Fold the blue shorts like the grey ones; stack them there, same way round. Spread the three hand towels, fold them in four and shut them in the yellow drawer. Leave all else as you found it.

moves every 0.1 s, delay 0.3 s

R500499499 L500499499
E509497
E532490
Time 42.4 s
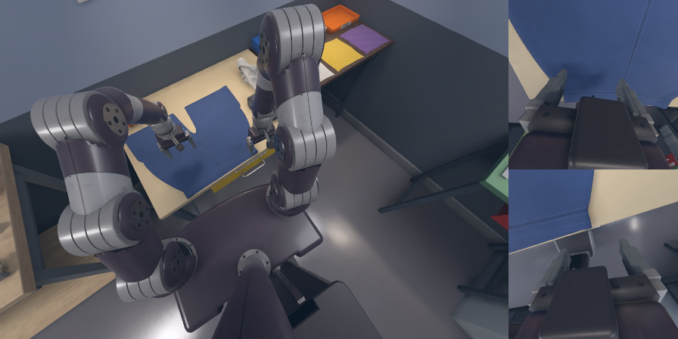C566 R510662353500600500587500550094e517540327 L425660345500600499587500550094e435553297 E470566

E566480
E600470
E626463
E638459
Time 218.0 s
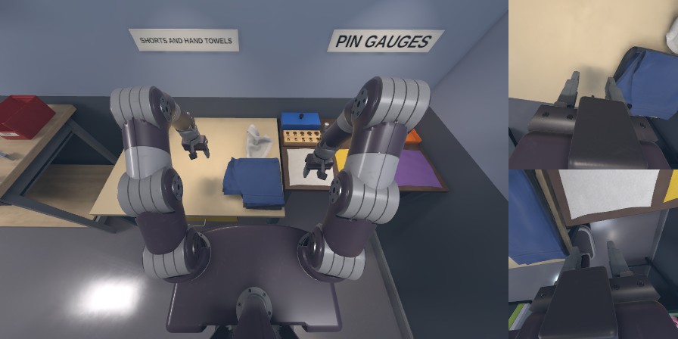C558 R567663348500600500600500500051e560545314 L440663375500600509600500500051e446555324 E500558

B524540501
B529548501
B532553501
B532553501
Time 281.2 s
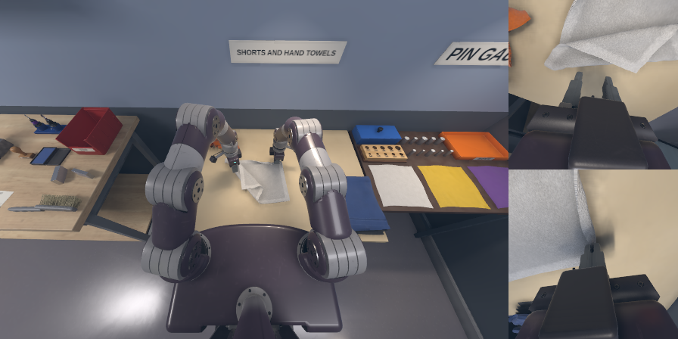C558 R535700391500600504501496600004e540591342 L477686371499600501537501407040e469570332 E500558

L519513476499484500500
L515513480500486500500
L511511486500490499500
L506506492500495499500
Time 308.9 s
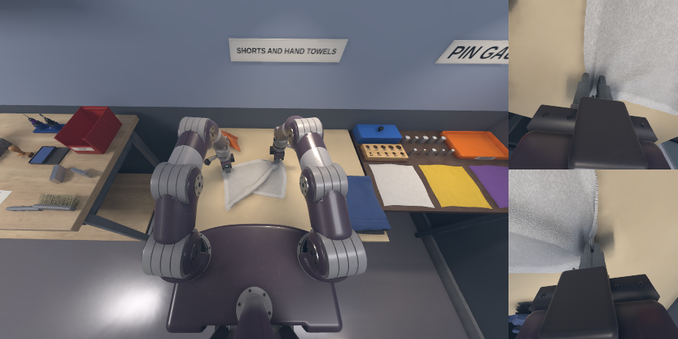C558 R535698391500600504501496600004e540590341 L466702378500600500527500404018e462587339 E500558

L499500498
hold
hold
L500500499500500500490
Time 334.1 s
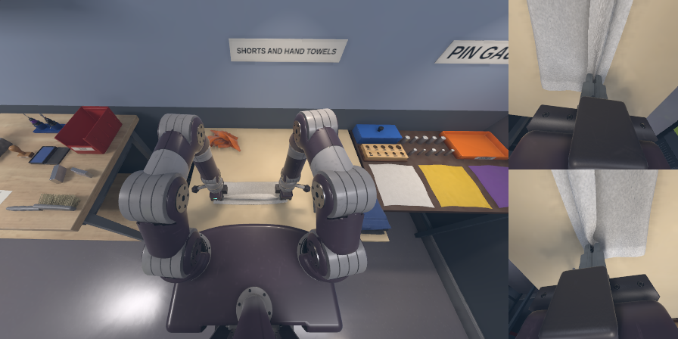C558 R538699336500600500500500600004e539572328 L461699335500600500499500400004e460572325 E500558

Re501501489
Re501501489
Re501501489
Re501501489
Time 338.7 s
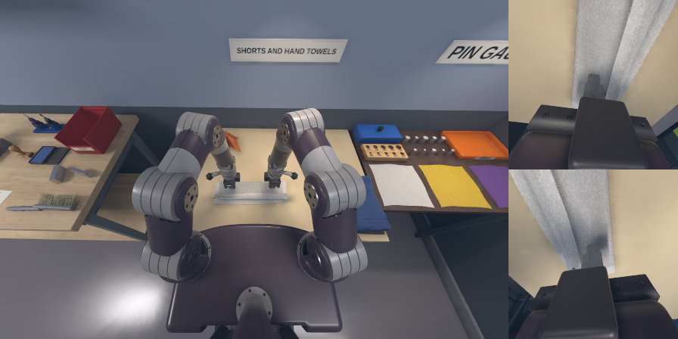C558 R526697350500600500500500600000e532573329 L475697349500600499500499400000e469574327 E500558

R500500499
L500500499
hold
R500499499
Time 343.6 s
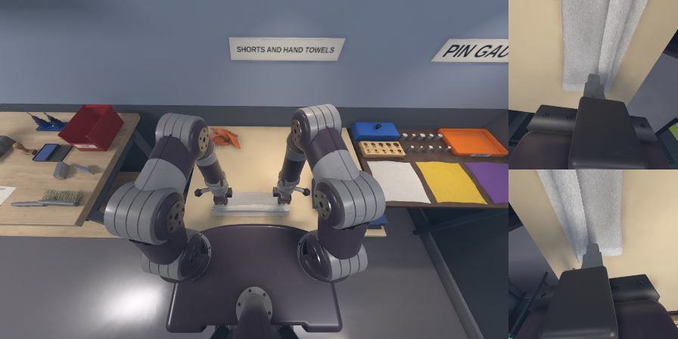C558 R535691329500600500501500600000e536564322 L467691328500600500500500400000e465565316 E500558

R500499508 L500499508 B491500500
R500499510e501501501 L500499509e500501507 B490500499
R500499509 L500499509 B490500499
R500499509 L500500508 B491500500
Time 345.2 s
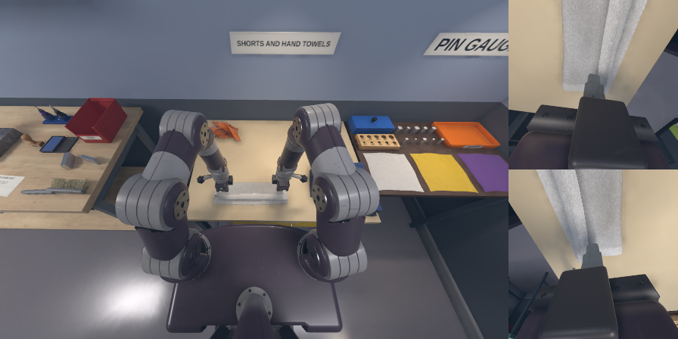C558 R535691344500600500501500600000e538566326 L467691343500600500499500400000e464567322 E500558

R500499504 L500499504 B495500500
R500499503 L500499503 B496500500
R500499503 L500499502 B497500500
R500500502 L500500502 B497500500
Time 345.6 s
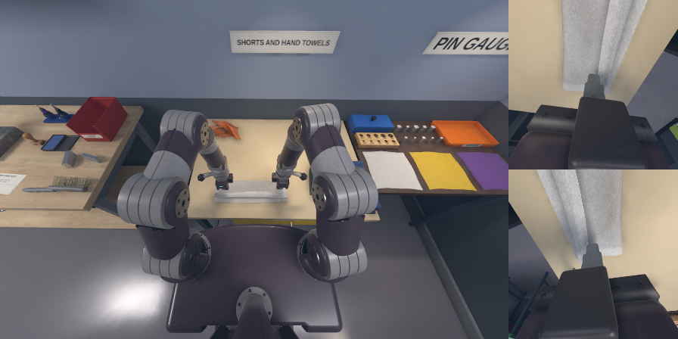C558 R535691346500600500501500600000e538567327 L467691345500600500499500400000e464568323 E500558

R500500501
L500499500
hold
R500499499
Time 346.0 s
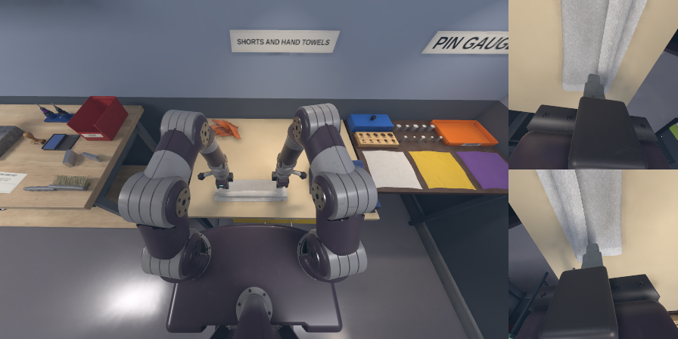C558 R535691348500600500501500600000e538567327 L467691347500600500499500400000e464568323 E500558

hold
hold
R504500494500500500519 L495500496500500500519
R509501490500500500540 L490501494500500500540
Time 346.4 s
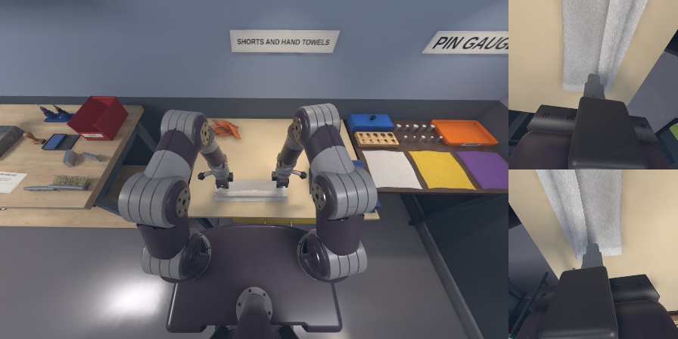C558 R535691348500600500501500600000e538567327 L467691347500600500499500400000e464568323 E500558

R511504488500500500532 L487504493500499500540
R510507490 L487507494500499500522
R508512493 L490512496
R505515497 L493515498
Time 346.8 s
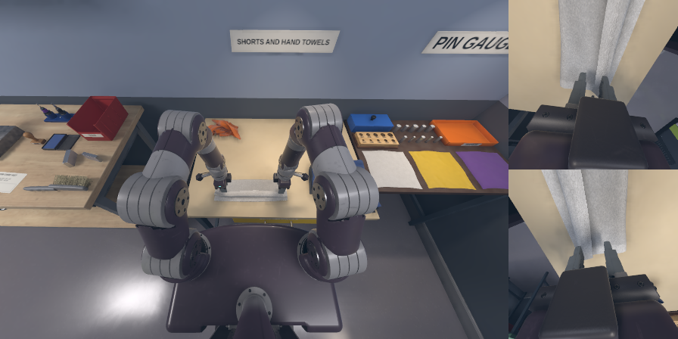C558 R537692346500600500500500600050e539567327 L465692346500600500500500400040e462568323 E500558

R503516499 L497516499
R502514500 L499514499
R501508499 L500508499
R500502499
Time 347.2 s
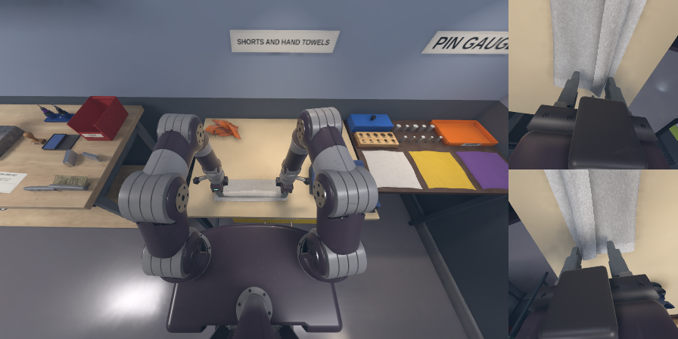C558 R540697343500600500501500600050e541571328 L461697345501600500500500400050e459572325 E500558

hold
hold
R500500498500499500492 L500501498501500500491
R500501497500499500490 L500502496500500500490
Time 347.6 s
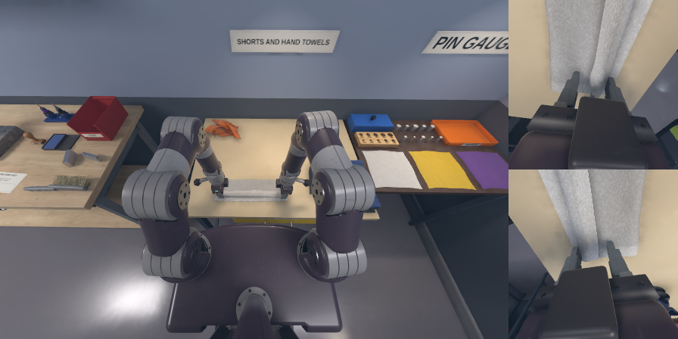C558 R540701343500600500501500600050e541574330 L461700344500600500500500400050e459575327 E500558

R500501496500500500490 L500501495500500500490
R500500496500500500490 L500499496
R500499496500500500490 L500499496
R500499496500500500490 L500499496
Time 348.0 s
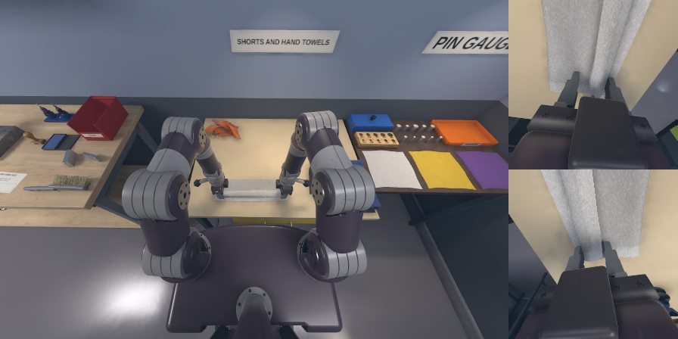C558 R540701343500600500500500600035e541575330 L461701344500600500500500400050e459576327 E500558

R500500495 L500499496500500500480
R500500495500500500490e500501495 L500499496500500500490e500500501
R500499496500500500490e500501496 L500499496500500500490e501500500
R500499496501500500495 L500499496500500500490
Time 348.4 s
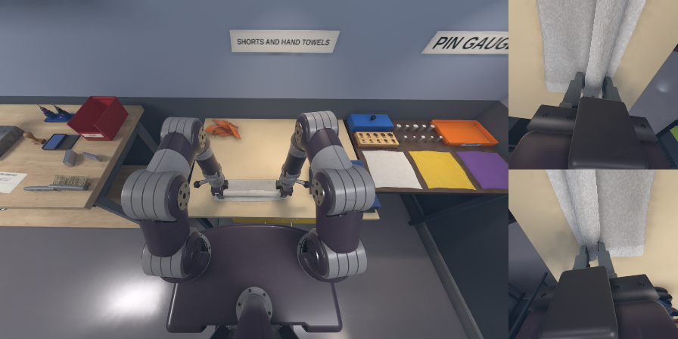C558 R540701342500600500500500600020e541575330 L461701342500600500500500400037e459576326 E500558

R500499496501500500495 L500499496500500500490
R501500496500500500500 L500500496500500500492
L500499497500500500490
L500499498500500500494
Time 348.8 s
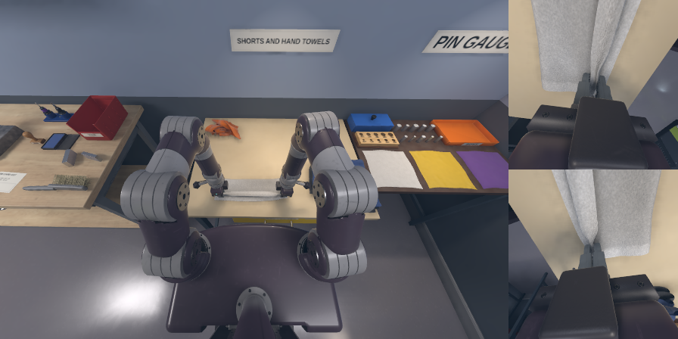C558 R540700340500600500500500600006e541574329 L461700341500600500500500400020e459574326 E500558

R500499499500500500490 L500499499500500500493
L500500499500500500495
L500500499500500500495
R500500499
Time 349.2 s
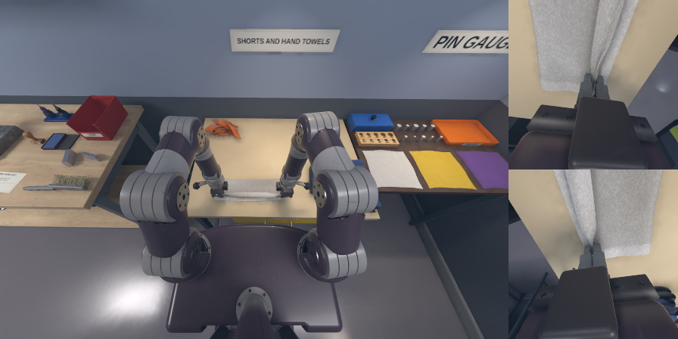C558 R540700339500600500500500600005e541574328 L461700340500600500500500400010e459574326 E500558

hold
hold
L500499500500501500490
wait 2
R500500498
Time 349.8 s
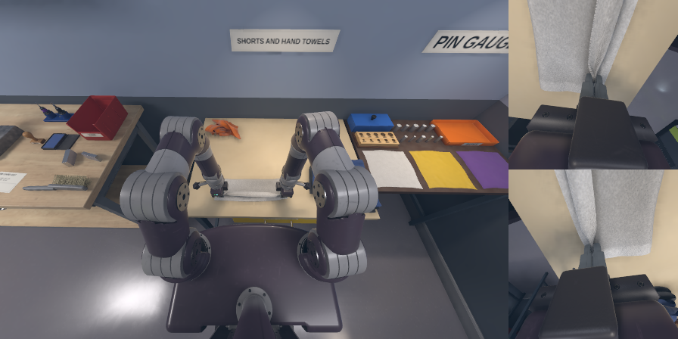C558 R540700339500600500500500600005e541574328 L461700340500600500500500400006e459574326 E500558

hold
hold
hold
R501495501502500500500 L500494500502500501500
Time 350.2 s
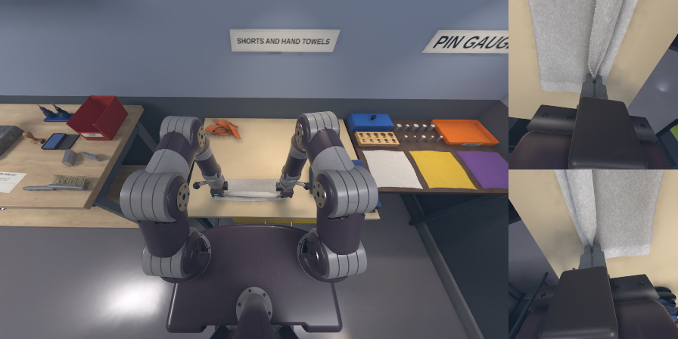C558 R540700339500600500500500600005e541574328 L461700340501600500500500400005e459574326 E500558

R501489504504500500500 L500489502505500501500
R501483507507501500500 L500484505507500500500
R501480509508501499500 L500480507508500500500e499487479
R500480511508500499500 L500479510508500501500e499488472
R500481512508500499500 L500481511508500501500
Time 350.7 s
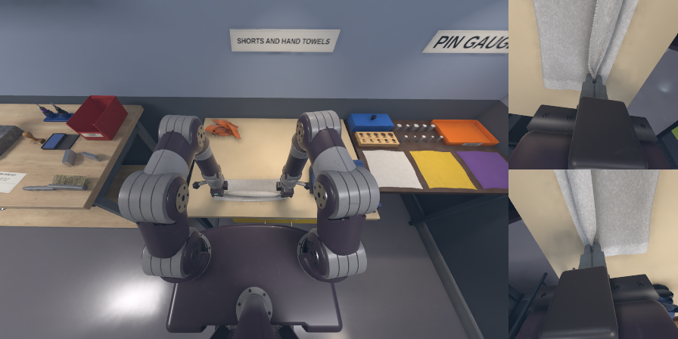C558 R540698340500600502500498600005e541572327 L461698341500600503500503400005e460572324 E500558

R500482513508500500500 L500482512507500500500
R500483515507500500500 L500482514507500500500
R500485517506500500500e509508443 L500484516507500500500
R500485518506500500500e509511442 L500485517506500500500
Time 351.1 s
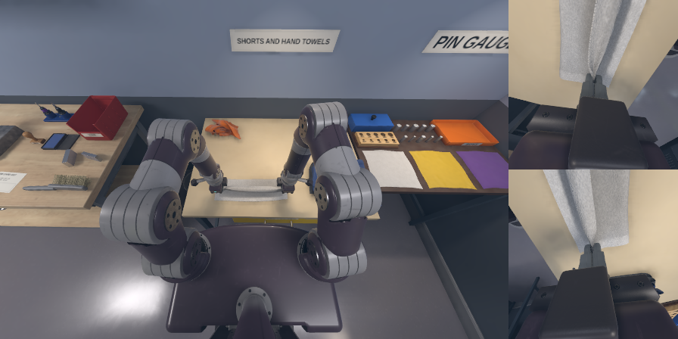C558 R540690345501599513500487599005e541564325 L461690345499599514500514401005e459567315 E500558

R496485518506500502500e508511448 L499487514505500500500e499497499
R494486519506499503500e503499484 L499490511504500501500e499500493
R496490514e504509474 L499495506503500501500
Re503510477
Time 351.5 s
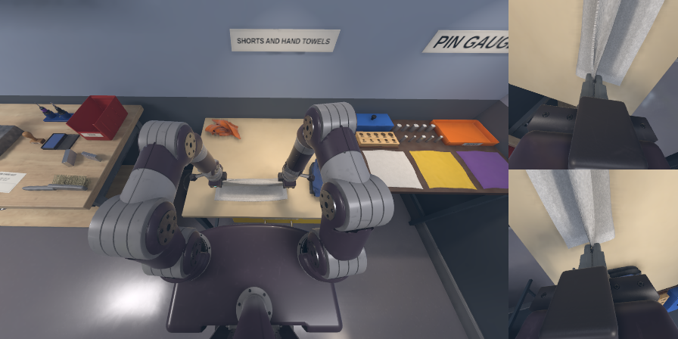C558 R542685350503598521500479598005e542562319 L461684351500597522500522403005e459564310 E500558

R500499501501500500500e503512474
Re503511474 L500498500
Re503510476
Re502510479
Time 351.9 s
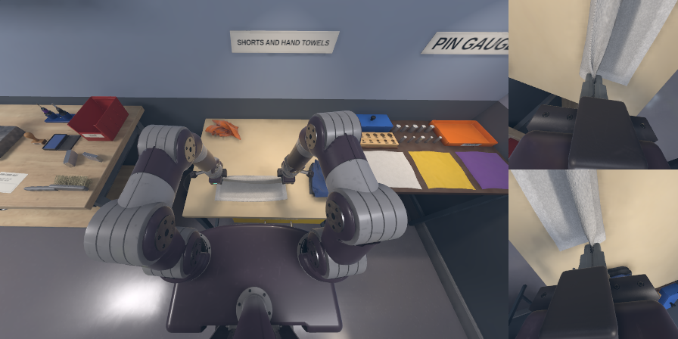C558 R541683355501597525500475597005e543563315 L461683355499597526500526403005e459565309 E500558

hold
hold
hold
hold
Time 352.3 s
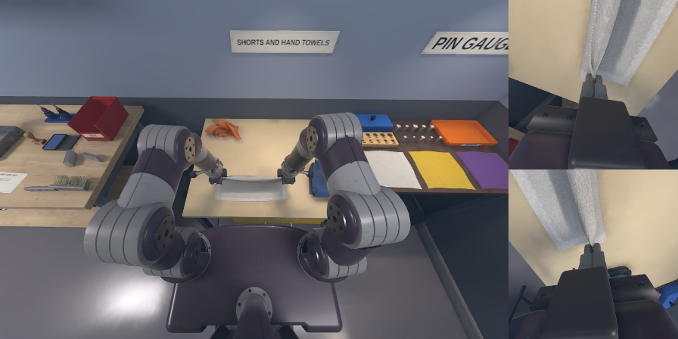C558 R541683355501597526500474597005e543563314 L461683355499597526500526403005e459565309 E500558

hold
hold
hold
hold
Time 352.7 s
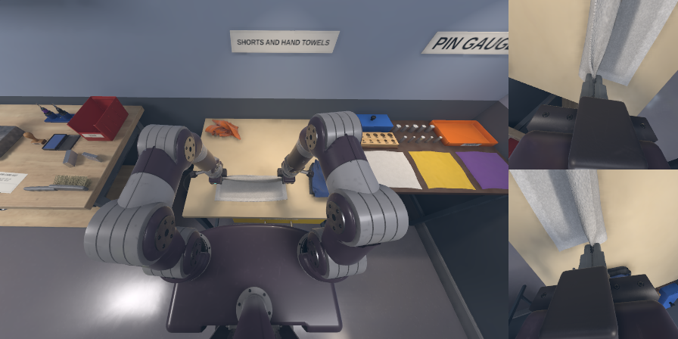C558 R541683355501597525500475597005e543562315 L461683355499597526500526403005e459565308 E500558

hold
hold
Re500500498 Le500497506
hold
hold
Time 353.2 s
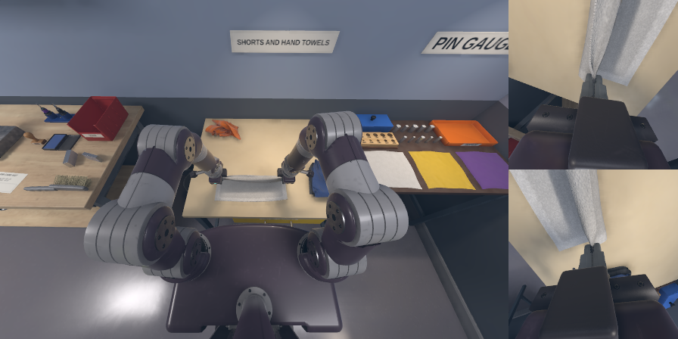C558 R541683355501597525500475597005e543562315 L461683355499597526500526403005e459565309 E500558

hold
R500499499
hold
hold
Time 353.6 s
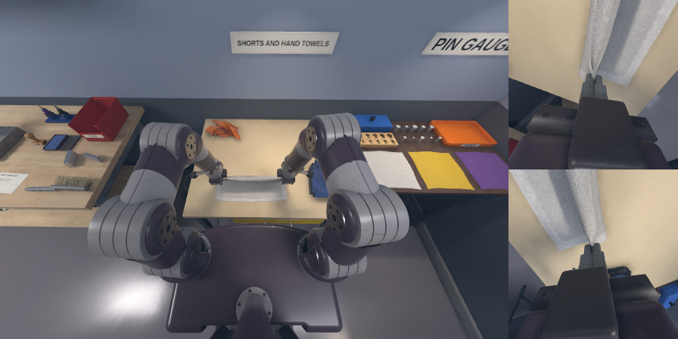C558 R541684355501597525500475597005e543563314 L461684355499597526500526403005e459565310 E500558

R500499499
hold
R501499499
hold
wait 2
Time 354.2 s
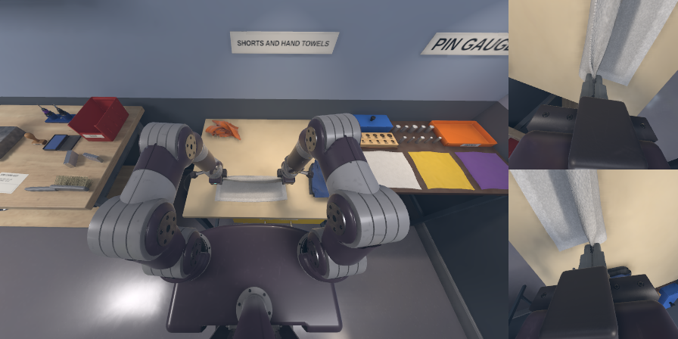C558 R541684355501597525500475597005e543563314 L461684355499597526500526403005e459565310 E500558

R500499499500501499500
hold
R500499500
R500496506 L500496505501500499500
R500492513501499501500 L500492512
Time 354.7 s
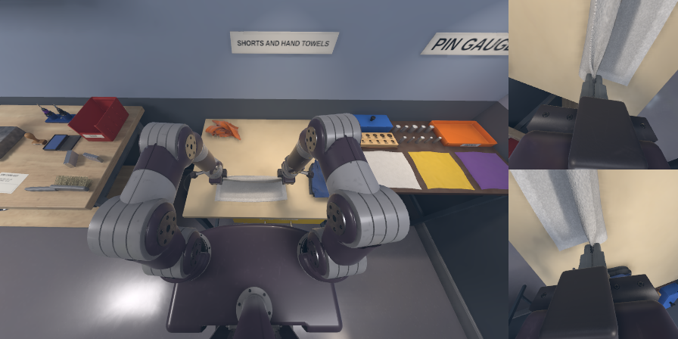C558 R541684355501597525500475597005e543563315 L461684355499597526500526403005e459565310 E500558

R499489519 L499489519
R498487522501500502500 L499488523500500499500
R498489519501500502500 L499489520
R499491515 L499492515501500499500
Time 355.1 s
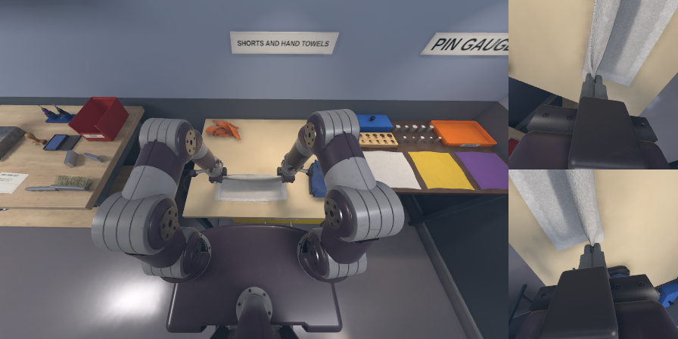C558 R541683357501597525500475597005e543562318 L461682358500596526500526404005e459563313 E500558

R501493509503500501500e502496507 L500494508503500499500
R501496503505500502500 L500497502505500499500
R500501494508499502500 L500500495508501499500
R499505487510500502500e503512472 L500504488510500499500e498506490
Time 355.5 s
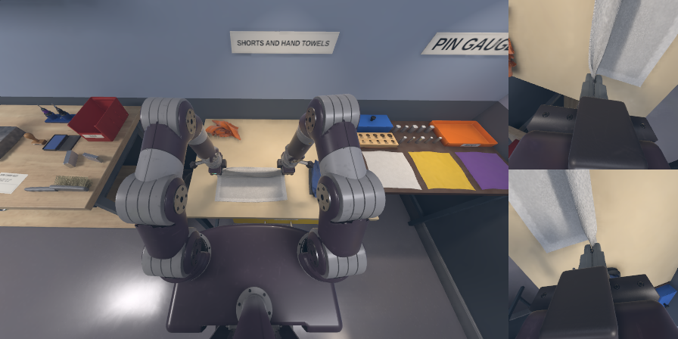C558 R540679364499597525500475597005e543558323 L461679365501597526501526403005e458559322 E500558

R500509482511500502500e500505502 L500508483511500499500e499504501
R500513480511500502500 L498511482511500500500
R501516478514500503500e504535438 L500513482511500499500
R501516473515500503500e505526457 L500511479511500499500
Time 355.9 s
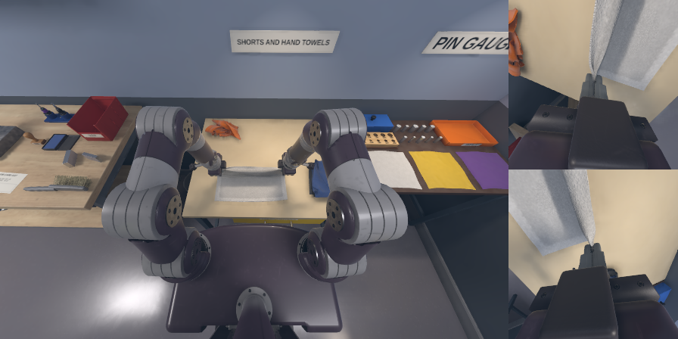C558 R540678364497594533501467594005e545562314 L461679364504594535501535406005e458560318 E500558

R501515474512500503500e502513485 L500511478509500499500e499517503
R500512480512500502500e500499509 L500511484507500499500e499516511
R500517481514500503500e500501515 L500514489506500499500e499518510
R500524474516499504500e500506517 L500515487506500499500e498521505
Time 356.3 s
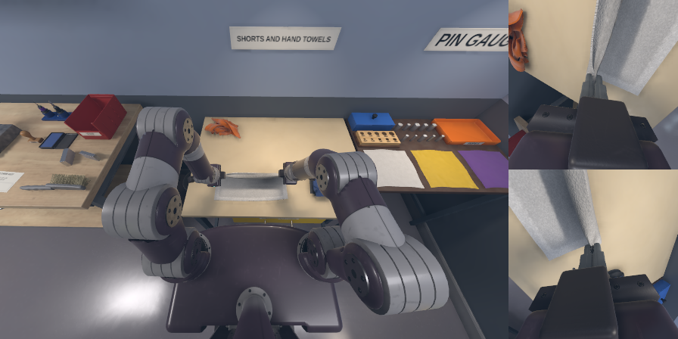C558 R540679357494590544502456590005e547570293 L461679356504587548501548413005e457560316 E500558

R500528467519499505500e500511521 L500513485506500499500
R501534460521499506500e500517527 L500513485505500499500
R501541456523499506500e501524533 L500515486505500499500
R501548453524499507500e501532539 L499516488505500499500
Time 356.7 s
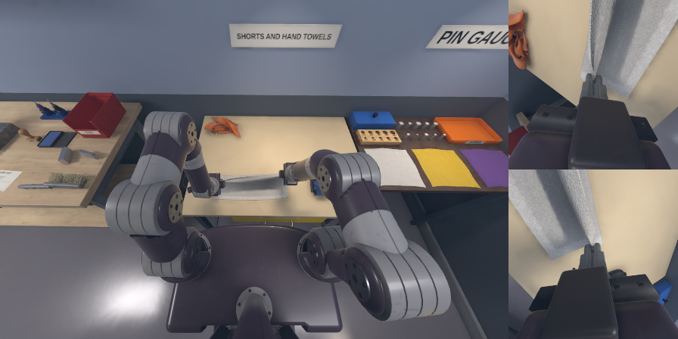C558 R540679356494590543502457590005e547569293 L461684350506583556502556417005e457567319 E500558

R501553450526499508500e502537543 L499514490505500499500e497523501
R501556447e502542546 L499510492
R502557446527499508500e502543547 L499505495502500500500
Re502543547
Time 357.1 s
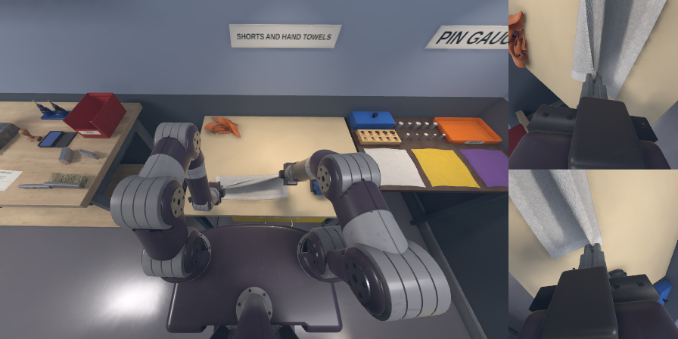C558 R540679356494590543502457590005e547569293 L461690345507578562503562421005e457577322 E500558

R502557447e502543547 L499500498
Re502543547
Re502543547
Re502543547
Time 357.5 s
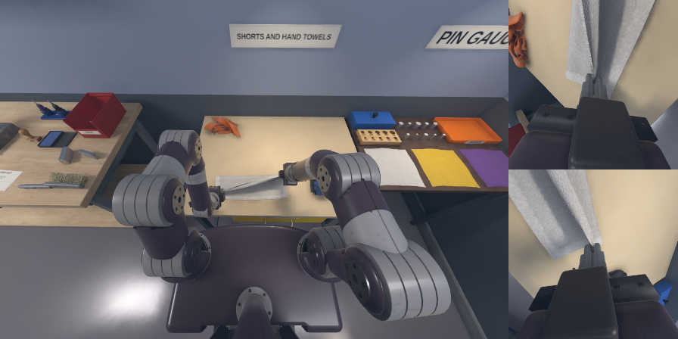C558 R540679356493590543502457590005e547569293 L461693343508576564503564423005e456582322 E500558

Re502543547
R500499499501500500500 L500499499501500500500
hold
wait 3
R501500499498500499500
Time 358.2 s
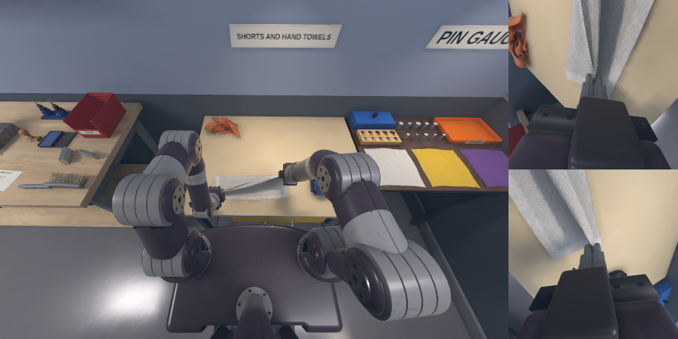C558 R540679356493590543502457590005e547569293 L461693343509576565503565424005e456582322 E500558

R501500498496500498500
R500501498493501498500
R500501497492501498500
R501503496491500497500
R501504495490500497500
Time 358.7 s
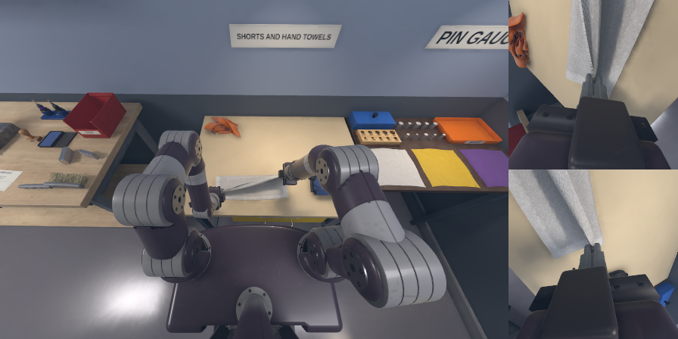C558 R540679355494592539501461592005e546567297 L461693343509576565503565424005e456582322 E500558

R501505494489501497500
R500505494490500497500
R500508491490500498500
R501510488490500499500
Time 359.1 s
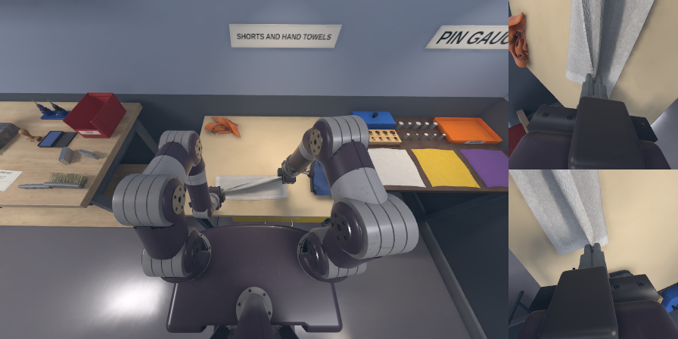C558 R540681354498597526501474597005e544561310 L461693343509576565503565424005e456582322 E500558

R501513486490500500500 L500499499500500500500
R501514485492500500500
R500516485494500500500
R500516484494500500500
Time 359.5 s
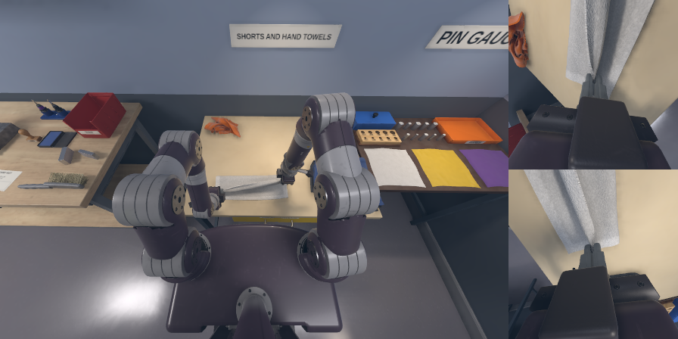C558 R540684350500599511500489599005e542559325 L461693342509576564503564424005e456582322 E500558

R500514486495500500500
R500511489497500500500
R500506493
hold
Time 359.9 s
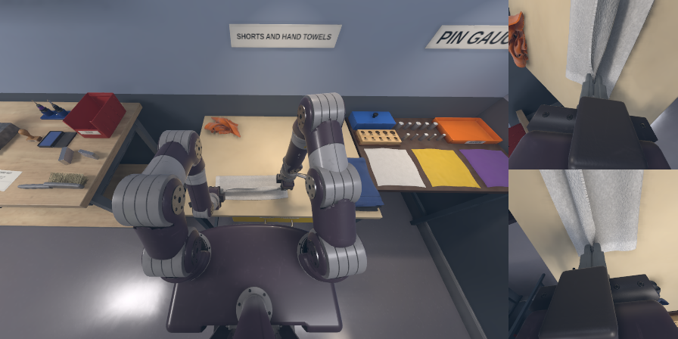C558 R540691344500600502500498600005e541564332 L461693342509576564503564423005e456582322 E500558

hold
R500500498499500500500
hold
hold
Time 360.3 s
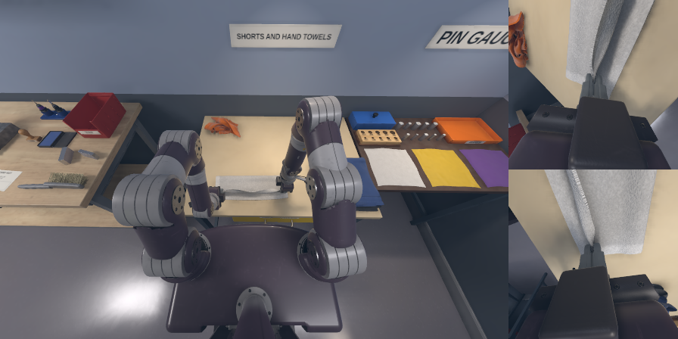C558 R540693342500600500500500600005e540566333 L461693342509576564503564423005e456582322 E500558

hold
R501500497
hold
R501501496 L500500498
R501502493 L500501494
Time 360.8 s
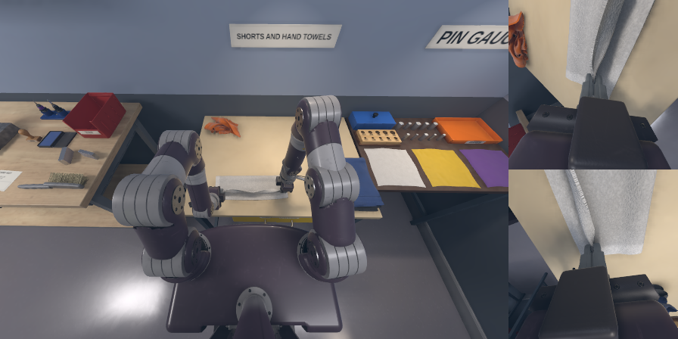C558 R540693342500600500500500600005e540566333 L461693342509576564503564423005e456582322 E500558

R501503489 L500502490
R501504487 L500502488
R501503488 L500501490
R501502492 L500501494
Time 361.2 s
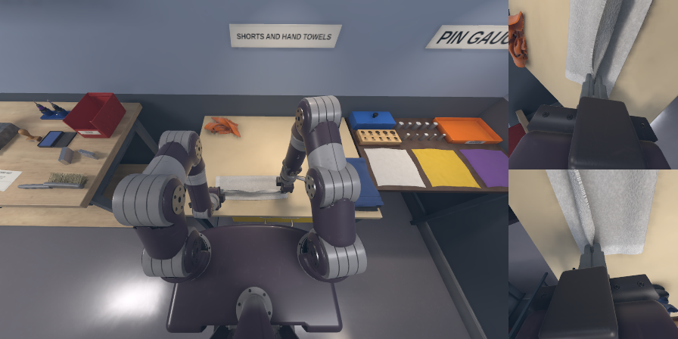C558 R540693342500600500500500600005e541567333 L461693341509576564503564423005e456582322 E500558

hold
hold
hold
hold
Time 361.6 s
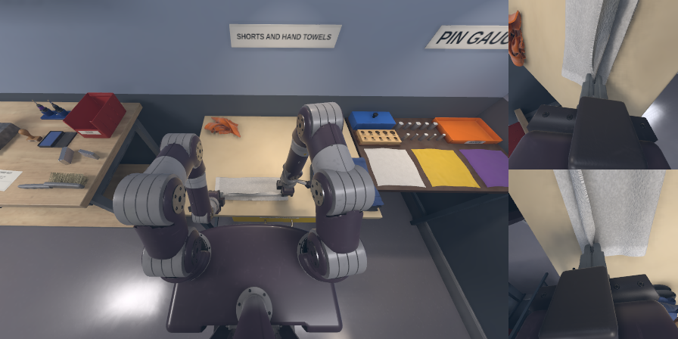C558 R540695338500600500500500600005e541568329 L461694338509576564503564423005e456584322 E500558

hold
R500500497
hold
hold
R501500498
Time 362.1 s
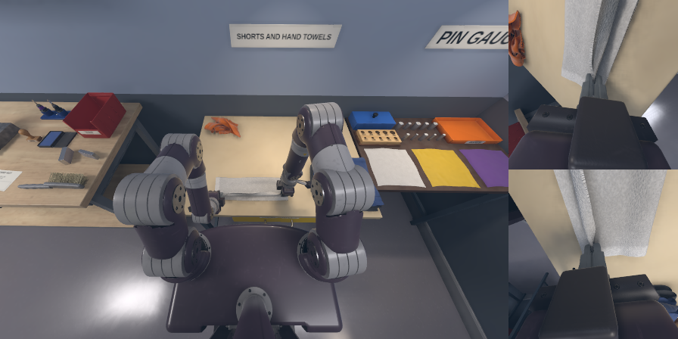C558 R540695338500600500500500600005e541568329 L461694338509576564503564423005e456584322 E500558

hold
hold
hold
hold
hold
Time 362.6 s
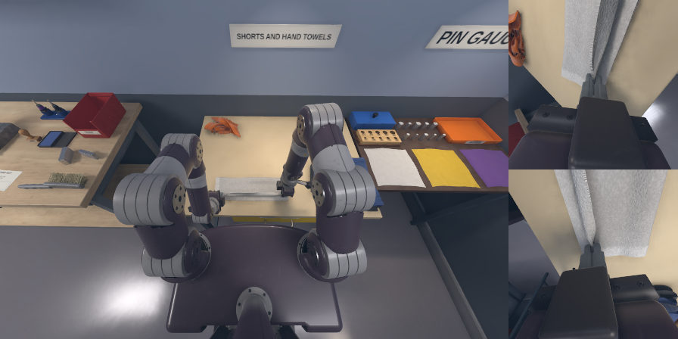C558 R540695338500600500500500600005e541568329 L461694338509576564503564423005e456584322 E500558

R500500497500500501510 L500498499497499502510
R500500495500500501525 L500497497494499504525
R500499493 L501497495492498506500
R500499491500499500500 L501498492489498506500
R500500487 L501500489487499504500
R500500484500500500504 L500500486485500502504
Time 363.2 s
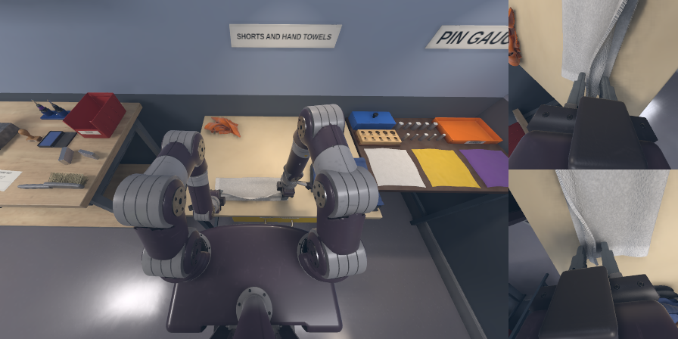C558 R540695337500600500500500600030e541568328 L461694337505580560501560420030e458582321 E500558

R500499483 L499501484485500500500
R500499485 L499501485485500500500
R501498490500502500500 L500500490488500500500
R502497495500503500503 L500498496491500500503
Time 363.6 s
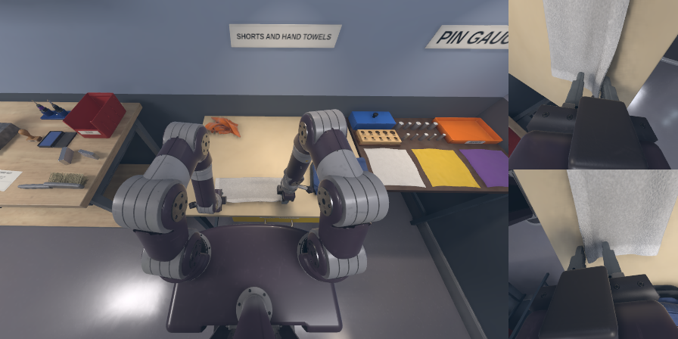C558 R540695332500600500500500600034e541568323 L461694333500590543500543410034e463574321 E500558

R503494498500504500500 L499494498494500500500
R504491499500505500500 L497491498495500500500
R505488499500506500500 L496488498496500500500
R505485500500506500500 L496486499496500500500
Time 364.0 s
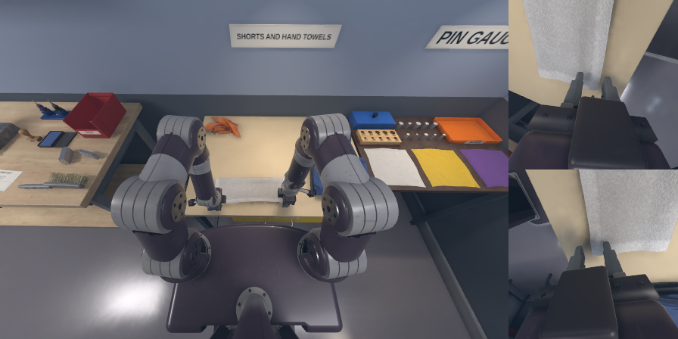C558 R541694329500600500503500600037e542568319 L461693330500596529500529404037e462570321 E500558

R506482501500505500500 L495483501496500500500
R506481501500505500503 L494482501495500500503
R505483502500505500500 L495483501496500500500
R504487501500504500500 L496487500497500500500
